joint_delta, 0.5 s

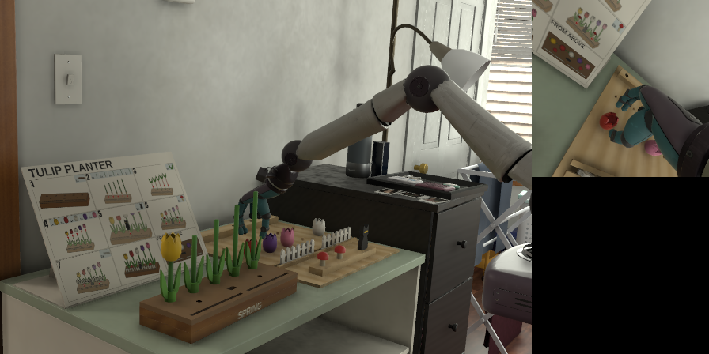R joints 2 56 7 64 -14 23 11, 767 36 78, 0 0 -100, 100 1 0, 46, tips 14 17 124, 24 77 125, 6 77 125, -10 40 66, -21 39 59. Torso joints 614. Base. Camera -197 1248 495, 60 -78 -17, -79 -61 5

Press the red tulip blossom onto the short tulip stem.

R496518494499499484504499t500500500i499500500m500499500r500500500l500500500 B500500500
